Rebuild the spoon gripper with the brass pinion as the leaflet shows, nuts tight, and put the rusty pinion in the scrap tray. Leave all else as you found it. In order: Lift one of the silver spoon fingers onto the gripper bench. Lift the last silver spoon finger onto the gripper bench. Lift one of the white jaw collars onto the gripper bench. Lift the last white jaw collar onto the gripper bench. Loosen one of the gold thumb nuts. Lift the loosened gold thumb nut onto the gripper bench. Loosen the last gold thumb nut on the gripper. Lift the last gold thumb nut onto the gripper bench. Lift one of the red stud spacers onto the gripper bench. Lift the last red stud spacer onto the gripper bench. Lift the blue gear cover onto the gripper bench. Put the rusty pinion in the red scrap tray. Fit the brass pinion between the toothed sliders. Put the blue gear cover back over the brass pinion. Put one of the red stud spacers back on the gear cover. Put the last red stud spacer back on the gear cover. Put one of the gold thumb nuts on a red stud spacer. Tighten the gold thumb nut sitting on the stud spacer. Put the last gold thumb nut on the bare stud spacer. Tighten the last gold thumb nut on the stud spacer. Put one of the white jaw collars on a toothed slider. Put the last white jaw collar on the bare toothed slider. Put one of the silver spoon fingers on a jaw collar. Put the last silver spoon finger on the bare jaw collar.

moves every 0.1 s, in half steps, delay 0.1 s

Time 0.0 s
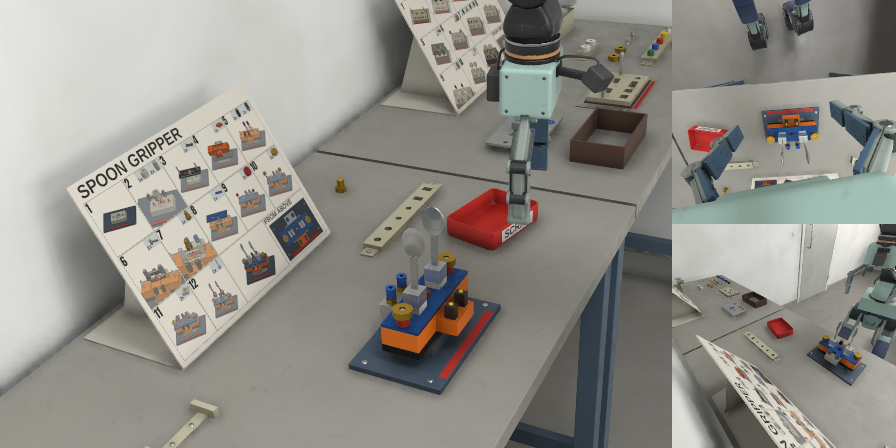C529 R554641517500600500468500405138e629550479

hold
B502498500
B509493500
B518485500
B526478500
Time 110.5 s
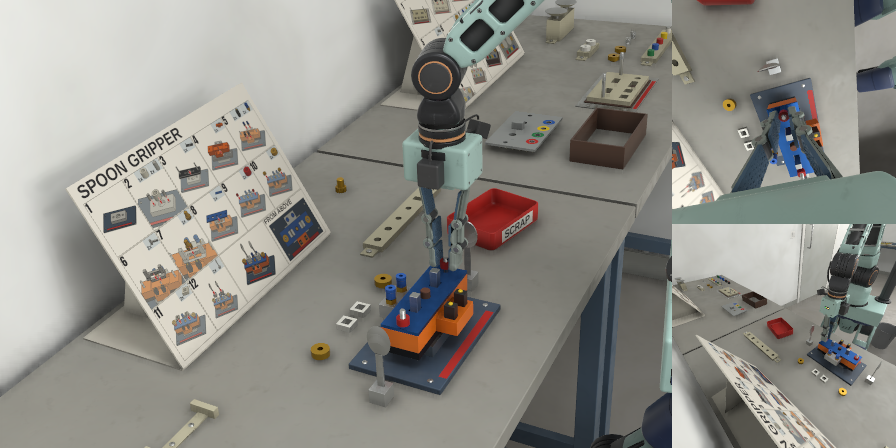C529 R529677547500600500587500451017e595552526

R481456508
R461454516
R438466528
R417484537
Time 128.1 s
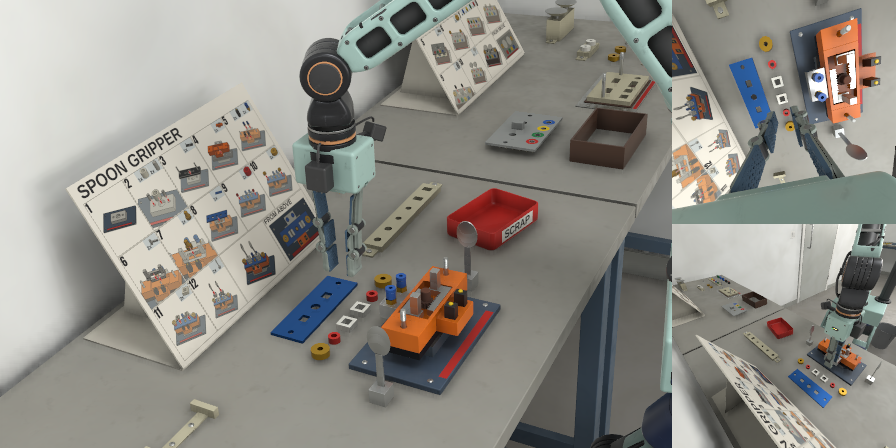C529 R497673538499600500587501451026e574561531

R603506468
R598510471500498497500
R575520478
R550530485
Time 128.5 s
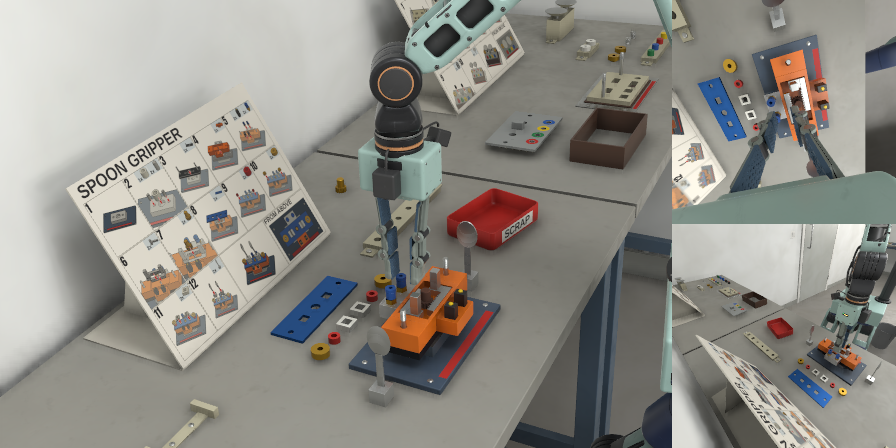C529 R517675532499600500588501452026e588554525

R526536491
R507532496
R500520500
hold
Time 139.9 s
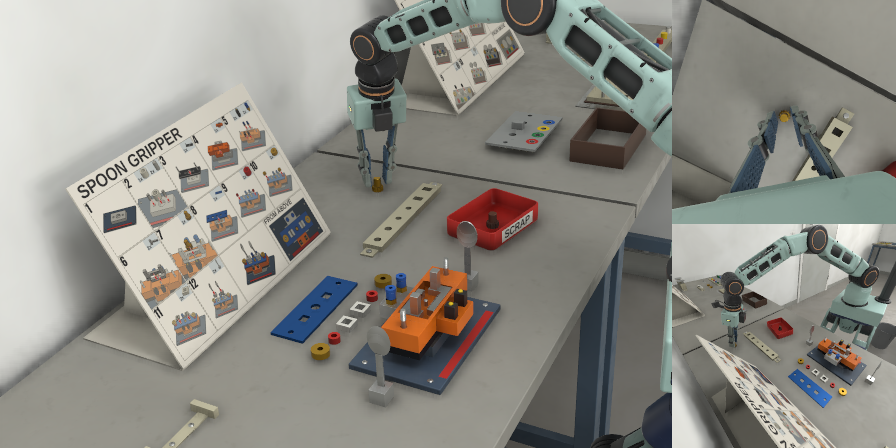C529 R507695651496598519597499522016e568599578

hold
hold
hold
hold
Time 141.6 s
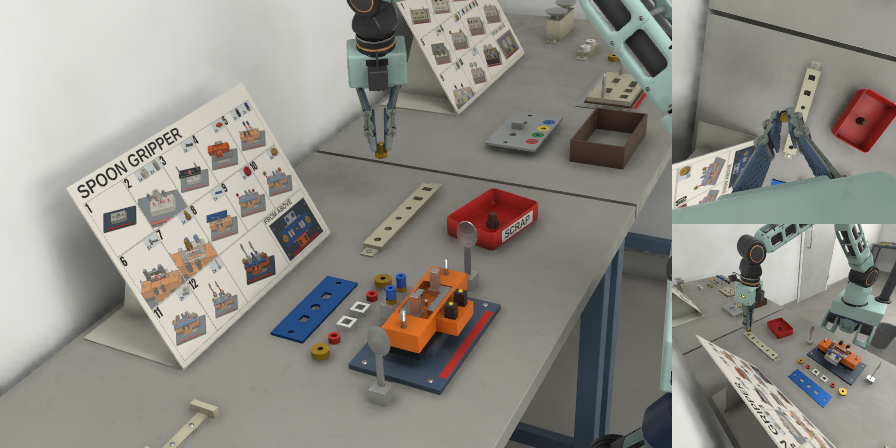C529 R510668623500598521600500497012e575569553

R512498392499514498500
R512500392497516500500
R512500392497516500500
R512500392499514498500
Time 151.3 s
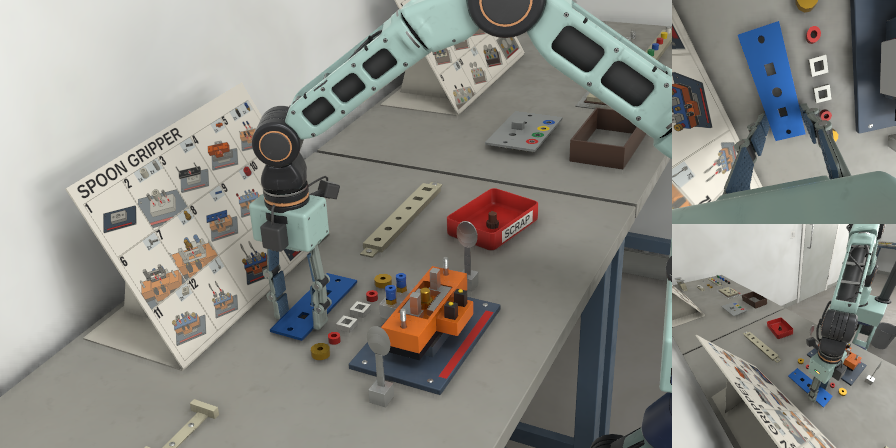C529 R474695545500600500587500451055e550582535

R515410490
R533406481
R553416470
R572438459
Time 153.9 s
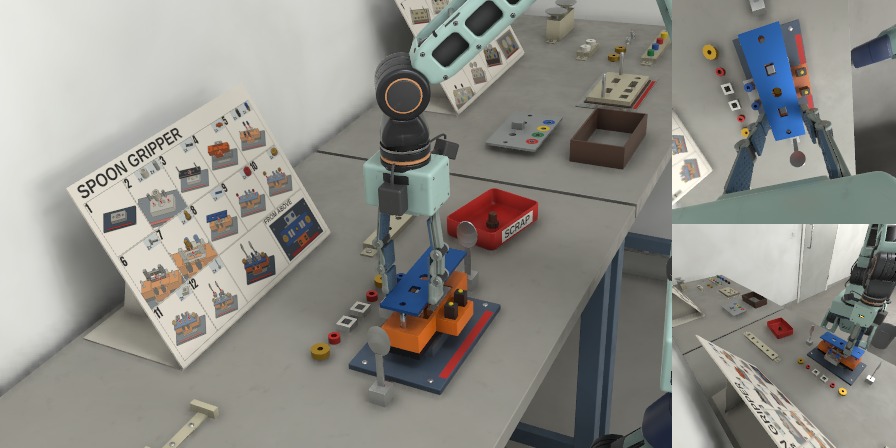C529 R515675522500600500588500452055e586554521

R500510500
R500510500
R500510500
R500510500
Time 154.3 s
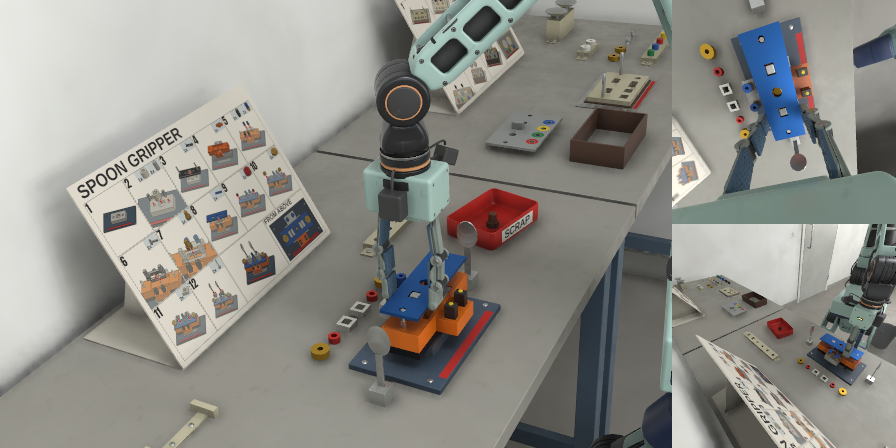C529 R515677522500600500588500452055e585554522

R500510500
R500510500
R500510500
R500510500
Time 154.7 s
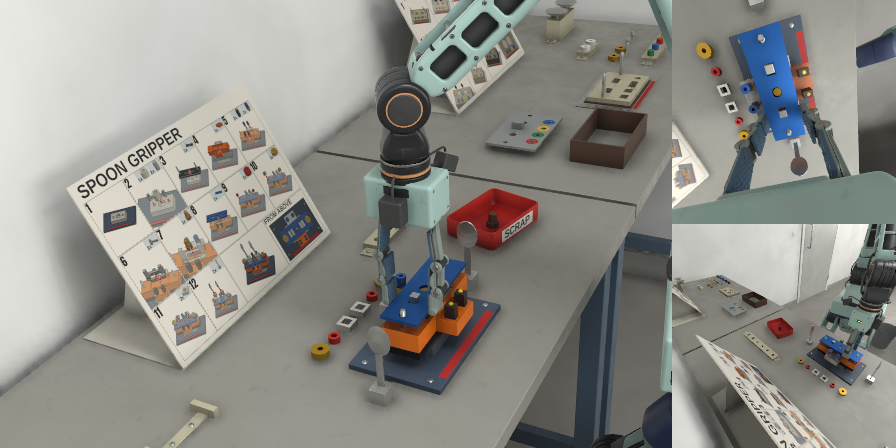C529 R515679522500600500588500452055e583555522

R500510500
R500510500
R500510500
R500506500
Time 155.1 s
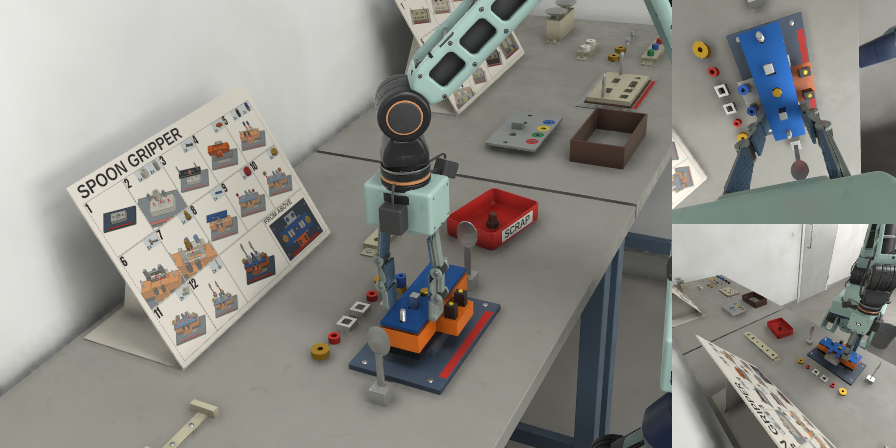C529 R515682522500600500588500452055e582556522

R500502500
hold
hold
R500502500500500500513
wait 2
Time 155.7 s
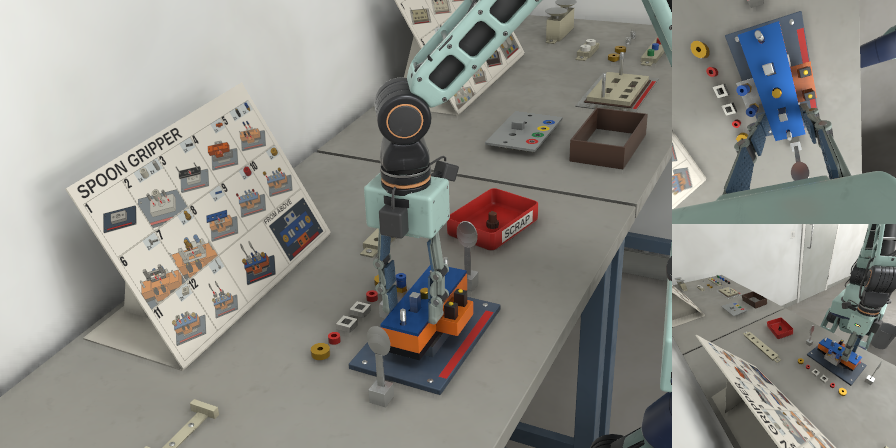C529 R515682522500600500588500452056e582556522

hold
hold
hold
R500480500500500500462
R498456504
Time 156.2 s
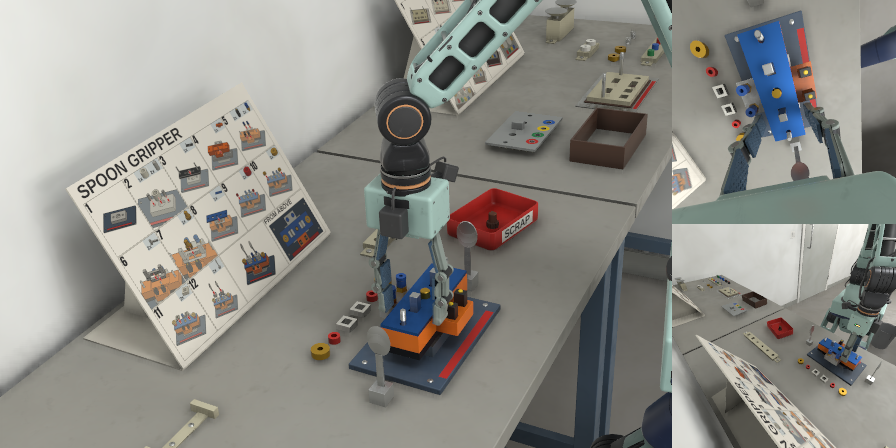C529 R515682522500600500588500452068e582556522

R492434522
R484428544
R473446568
R464468589
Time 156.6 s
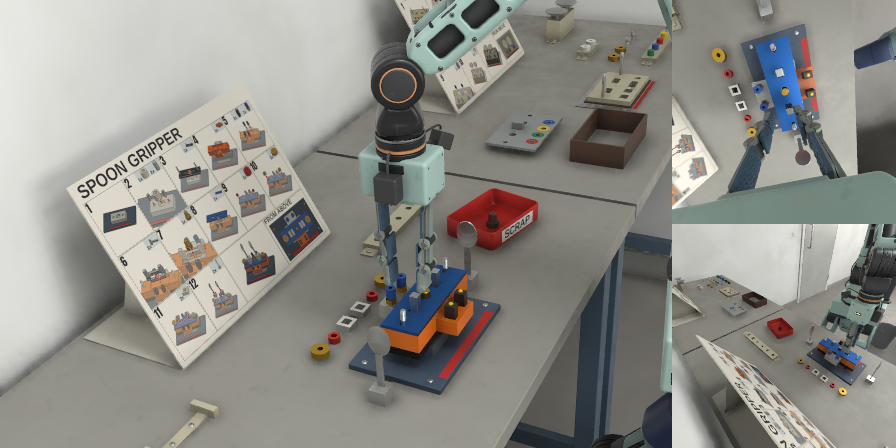C529 R513668528500600500588500452030e587554523

R461494601
R463514600
R467544589
R471568572501502502500
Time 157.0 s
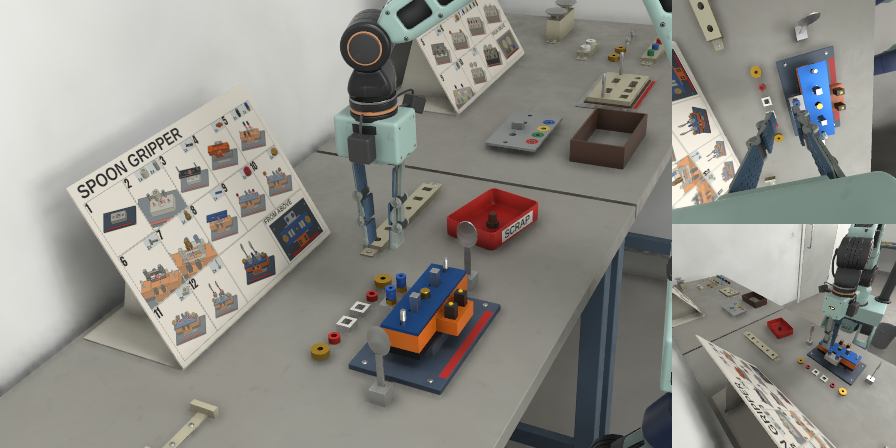C529 R505668549501600500588499452030e578559532

R480586548
R489590527
R497578513
R500556503
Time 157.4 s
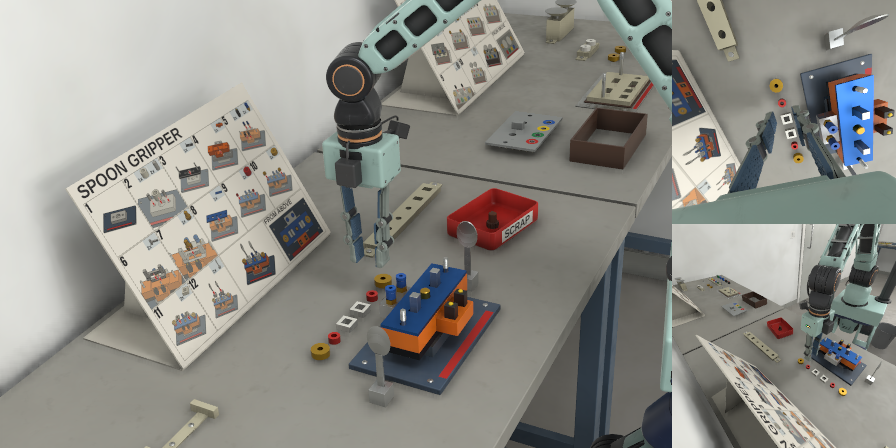C529 R501684559501600499587499451030e570565538

R500528500
hold
hold
hold
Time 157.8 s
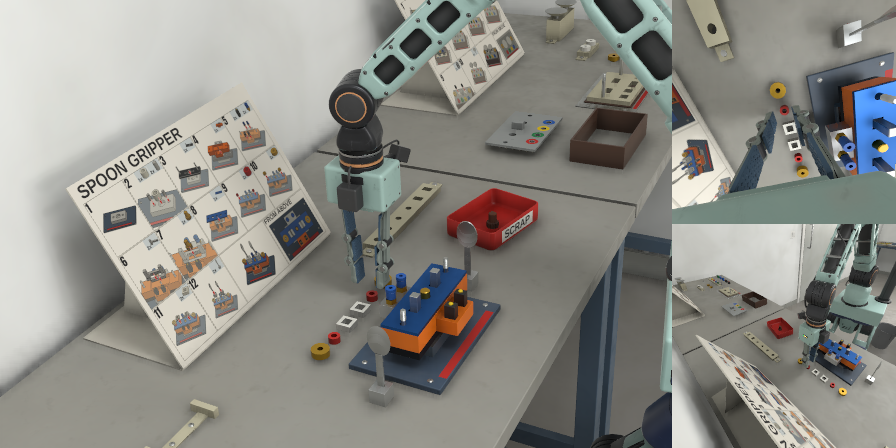C529 R501692559500600500587500451030e567568539

hold
R500502500
hold
hold
hold
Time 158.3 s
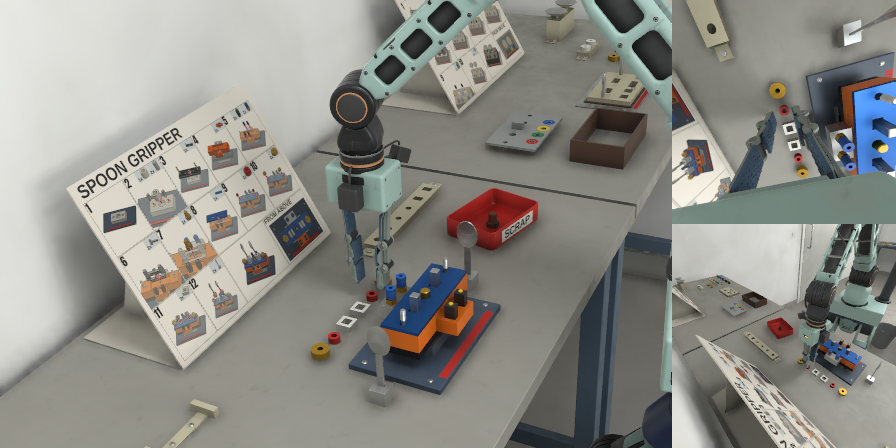C529 R501692559500600500587500451030e567568539

R500514500
R500528500
R500534500
R500528500
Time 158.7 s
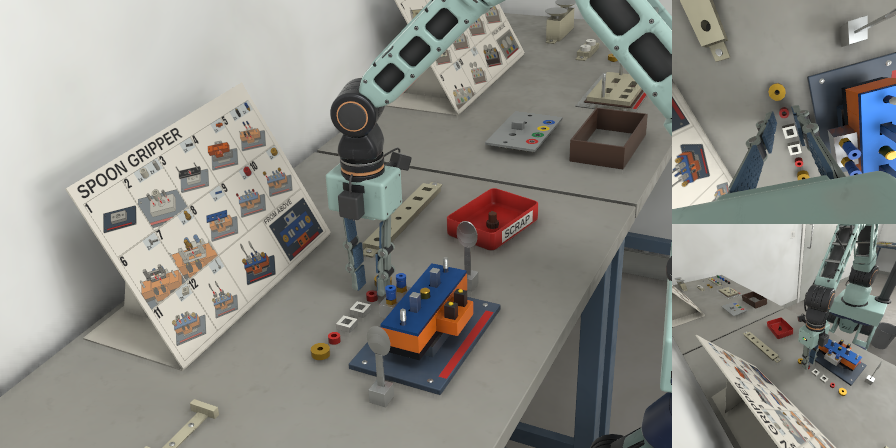C529 R501696559500600500587500451030e566569540

R502518499
hold
R500498500
hold
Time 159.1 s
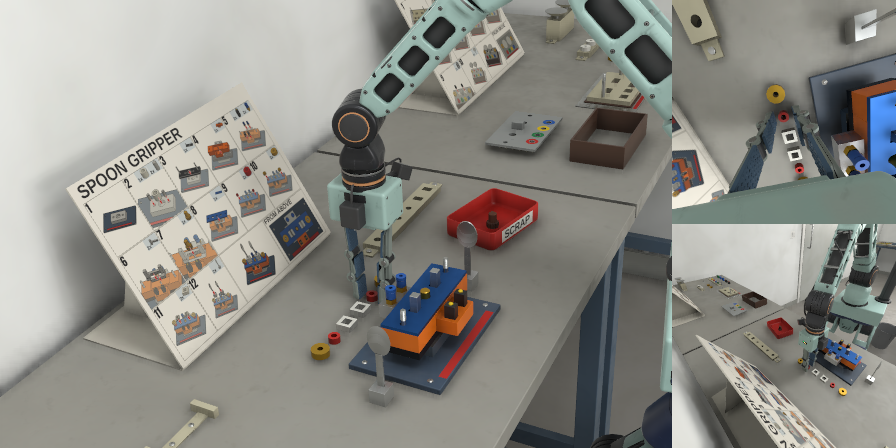C529 R501699559500600500587500451030e564571541

hold
hold
R500500500500500500479
hold
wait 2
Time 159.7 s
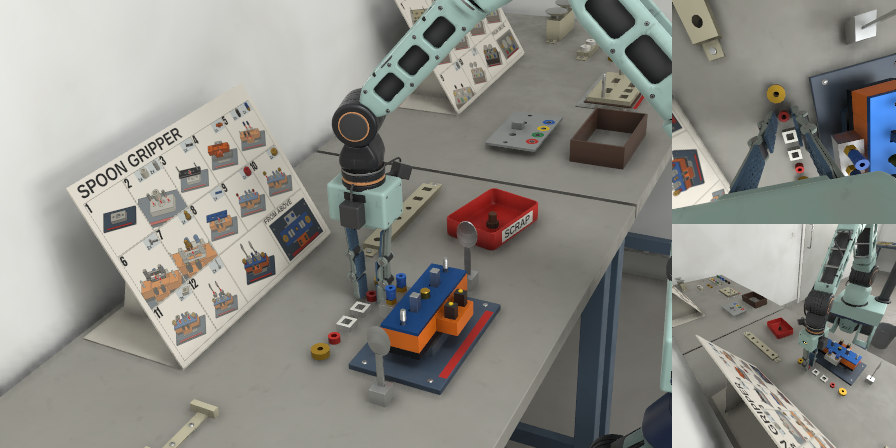C529 R501699559500600500587500451021e564570541

hold
hold
hold
hold
R500482500
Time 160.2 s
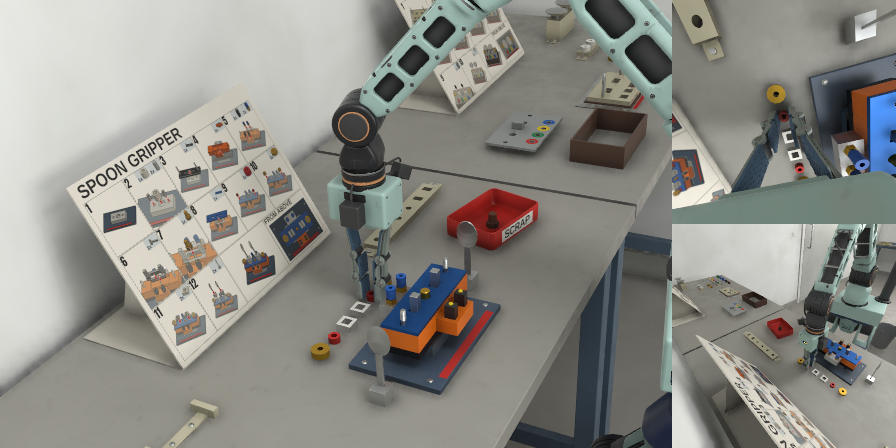C529 R501699559500600500587500451017e564570541

R500460500
R504434499
R509418495
R522408489
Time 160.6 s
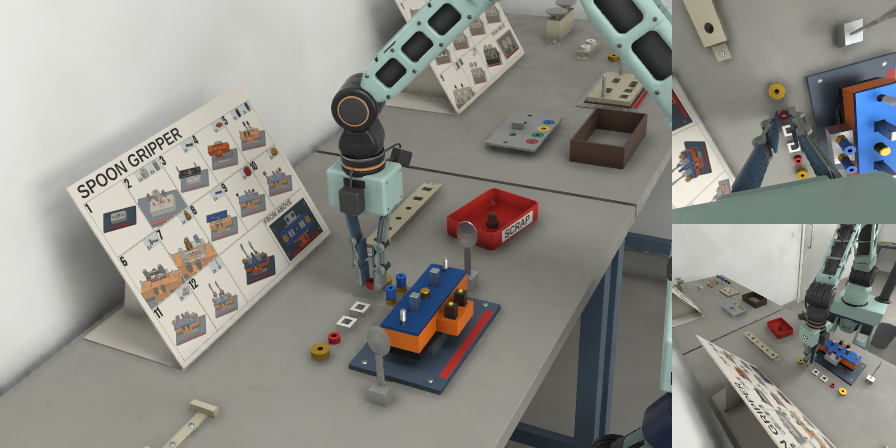C529 R502688559500600500587500451017e571565538

R539414484
R561436473
R577462465499498498500
R585484462
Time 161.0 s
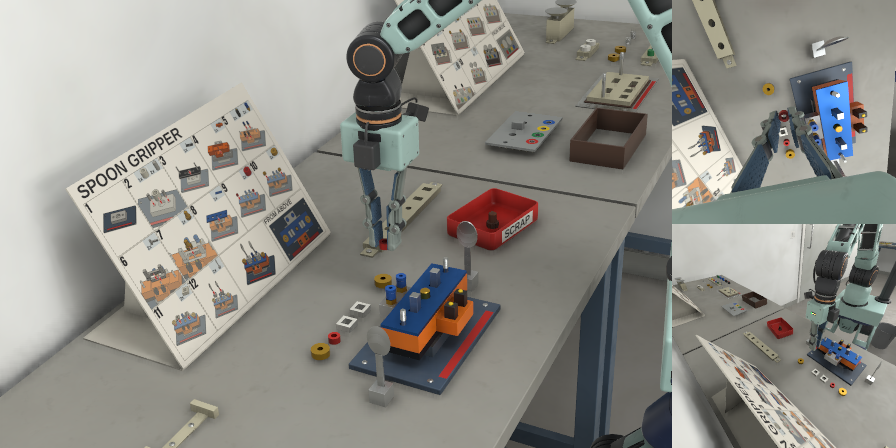C529 R510673555499600500587501451017e582557533

R582500464
R561512473
R540518483
R519512492
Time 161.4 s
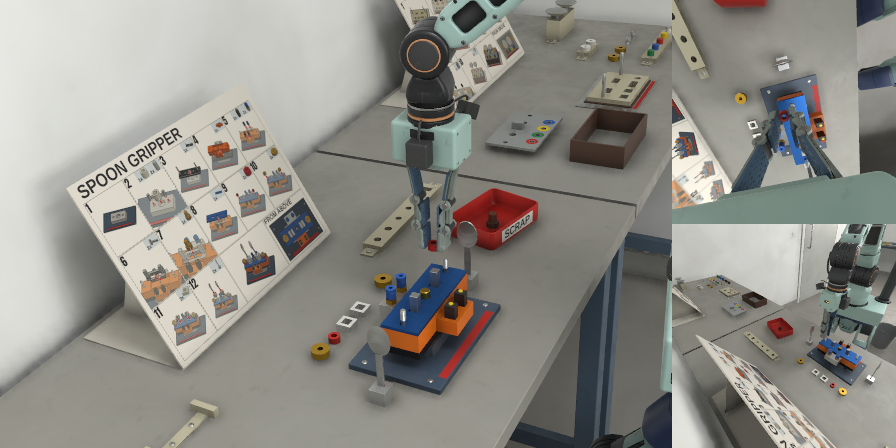C529 R527672547499600500588501452017e596551525

hold
R500500500
hold
hold
hold
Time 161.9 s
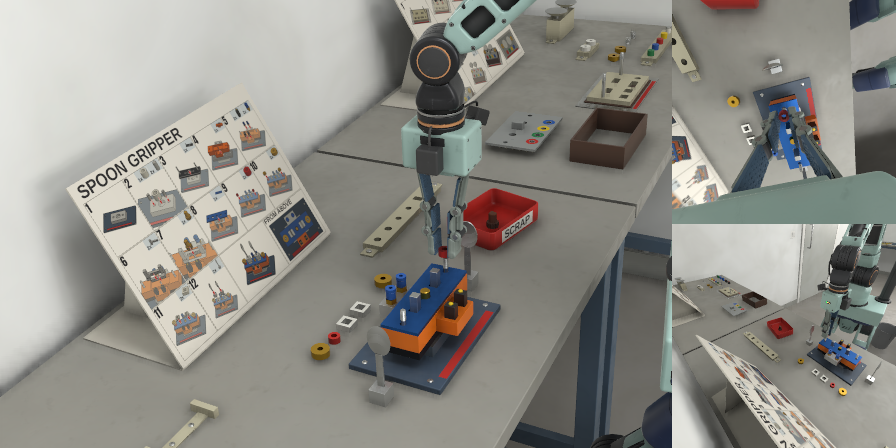C529 R529674547500600500588500452017e596551525

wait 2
R500502500
R500504500
R503506500
R503508500
R500510500
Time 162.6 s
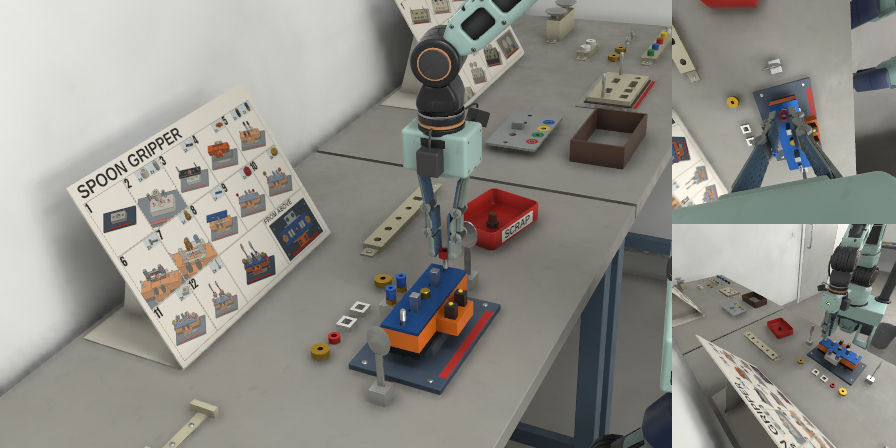C529 R529674547500600500588500452017e595551525

R500512500
R500512500
R500510500
R500510500
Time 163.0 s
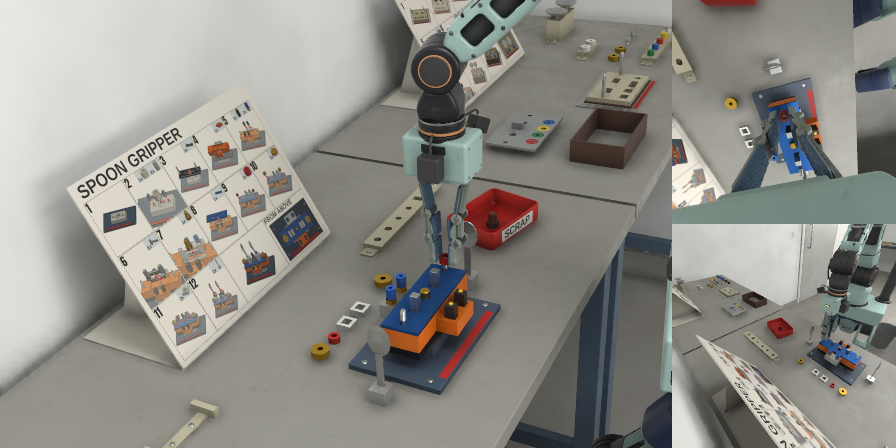C529 R529677547500600500588500452017e594552526

R500510500
R500510500
R500510500
R500510500
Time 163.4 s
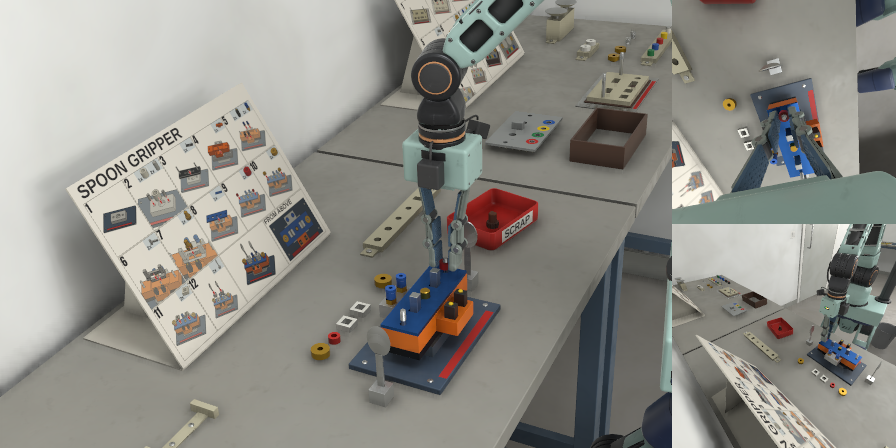C529 R529679547500600500588500452017e593552527

R500510500
R500508500
hold
R500500500
hold
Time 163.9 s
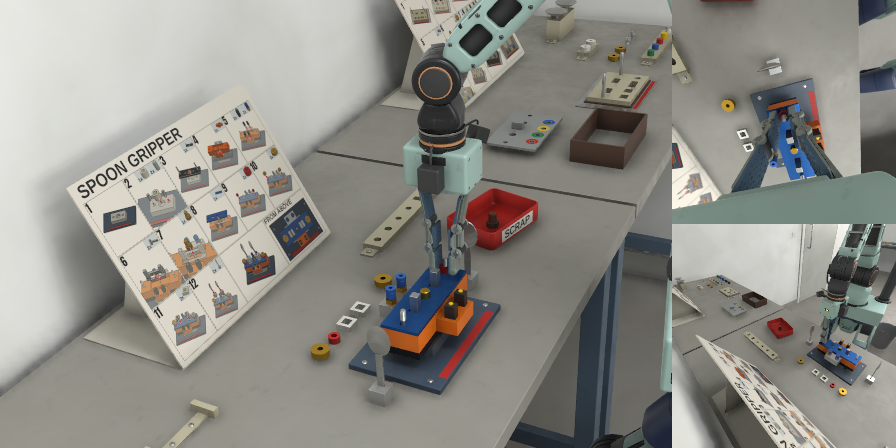C529 R529681547500600500588500452017e592553527

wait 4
R500500500500500500513
hold
hold
hold
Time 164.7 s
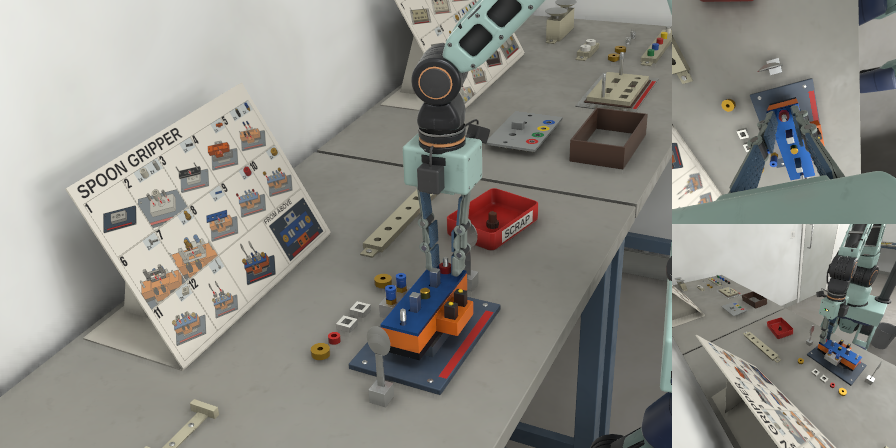C529 R529681547500600500588500452030e592553527

hold
hold
R499482498
R493466498
R467460488
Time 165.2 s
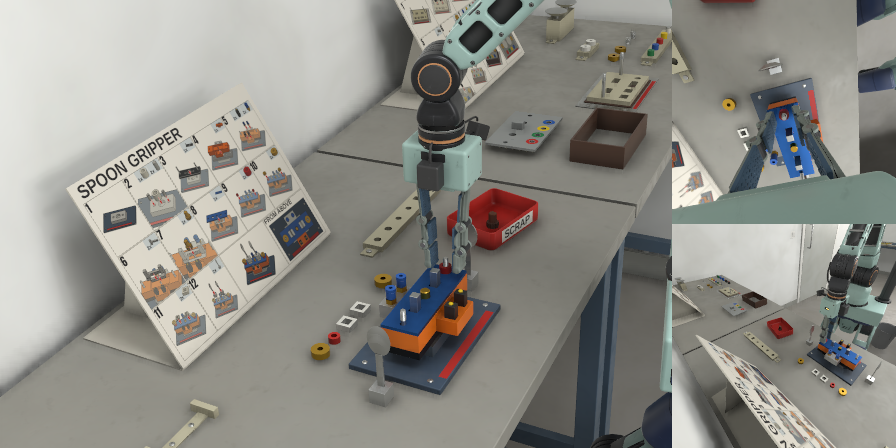C529 R528677547500600500588500452030e594552526

R435468478
R415482472
R408492470
R404500468
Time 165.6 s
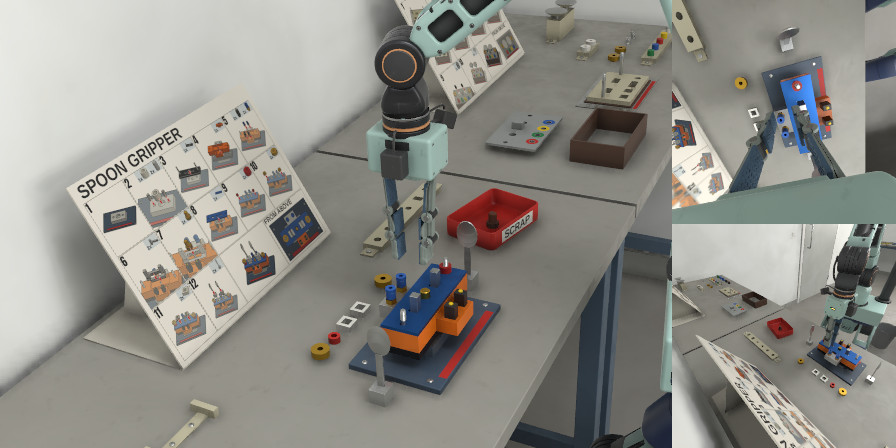C529 R512672541500600500588500452030e585555528

R404510468
R411528470
R419546473
R439564480
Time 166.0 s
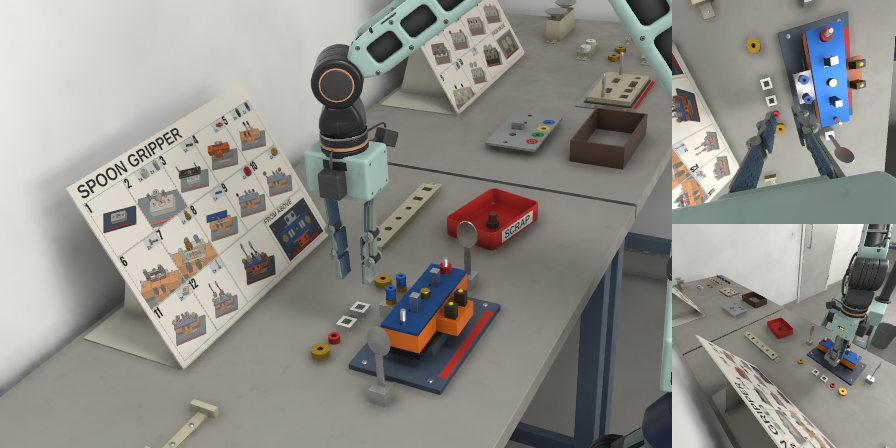C529 R492677535501600500588499452030e568564529

R460574489
R479564494
R493546498
R500524500
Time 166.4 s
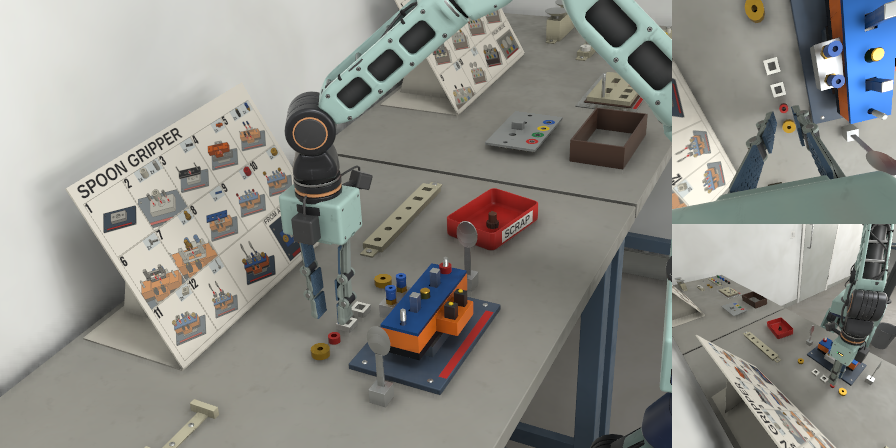C529 R486691533501600500588499452030e559572530

hold
hold
hold
R500500500
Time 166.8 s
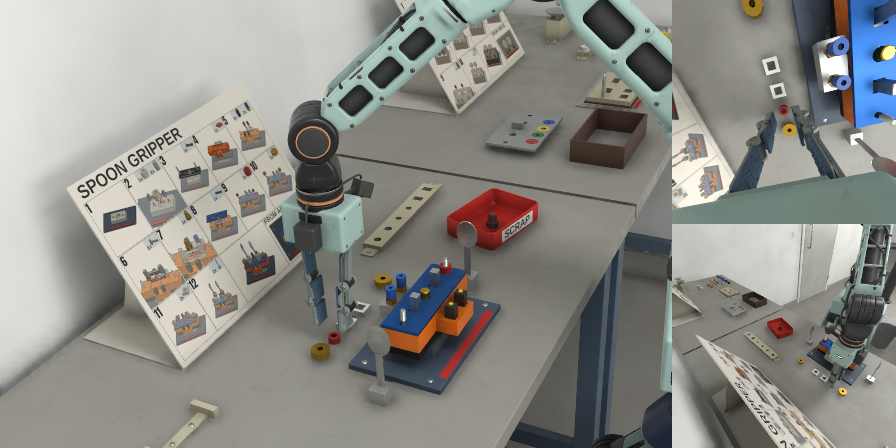C529 R487692533500600500588500452030e559572530

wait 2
R500514500
R500530500
R500536500
R500528500
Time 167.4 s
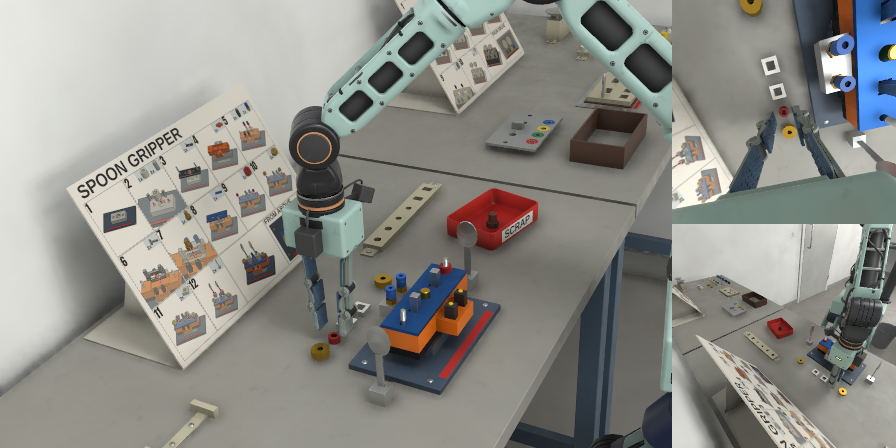C529 R487696533500600500588500452030e556574531

R500516500
hold
hold
hold
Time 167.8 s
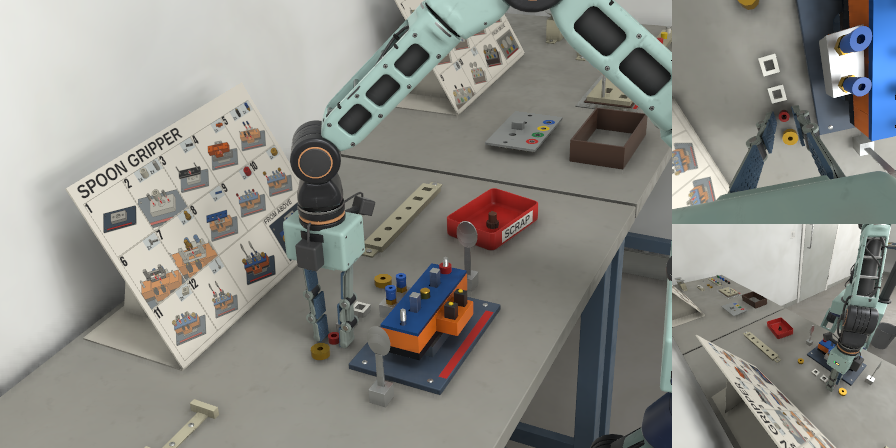C529 R487699533500600500588500452030e556575531

R500500500500500500479
hold
hold
hold
hold
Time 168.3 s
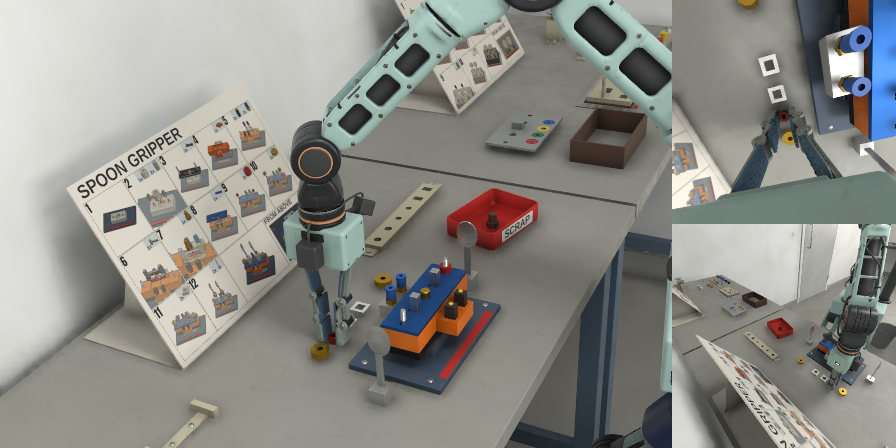C529 R487699533500600500588500452017e556575531

hold
hold
hold
R500480500
R500458500
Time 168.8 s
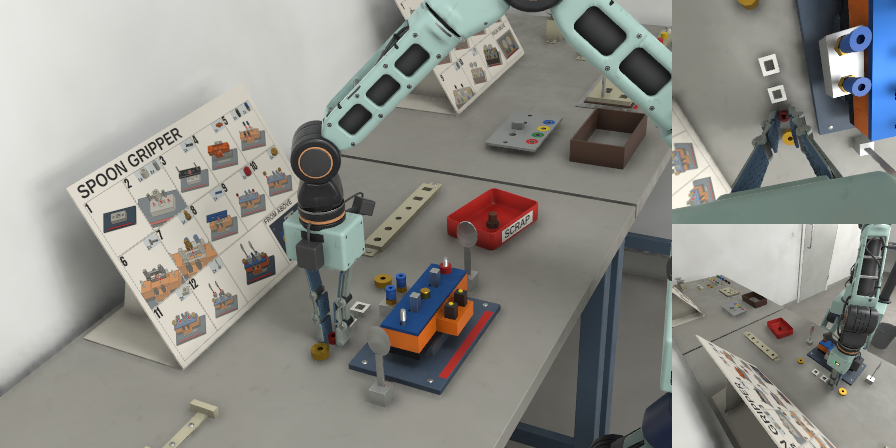C529 R487699533500600500588500452017e556575531

R503434497
R509418492
R521408485
R537414475
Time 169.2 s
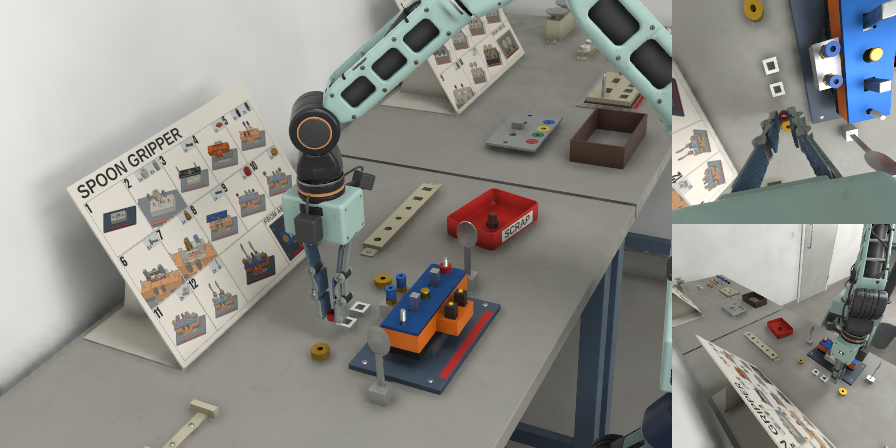C529 R488683532499600500588501452017e565566528

R556438462
R570462450
R578484444500500497500
R575500446
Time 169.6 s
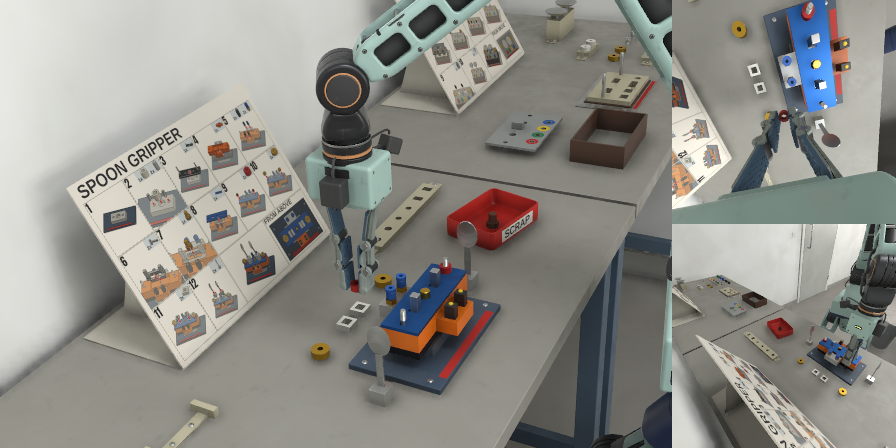C529 R501671523499600500588501452017e579557523

R555512460
R535516476
R517512489
R505506496
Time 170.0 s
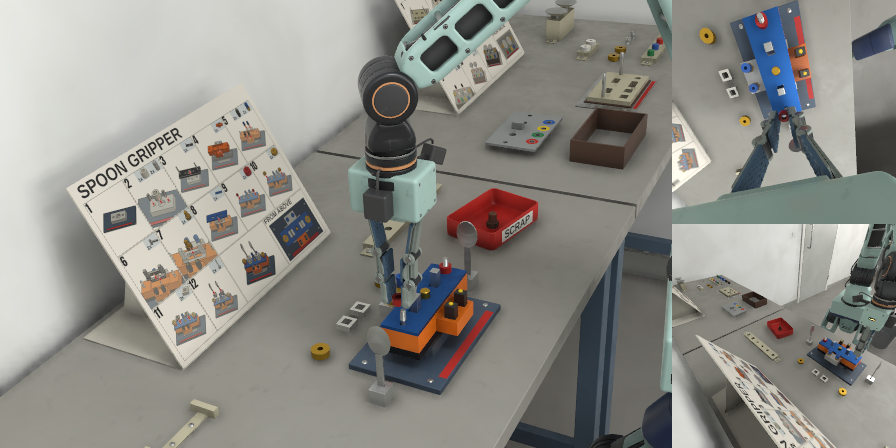C529 R511674515500600500588500452017e584555520

hold
hold
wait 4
R497502500
R497506500
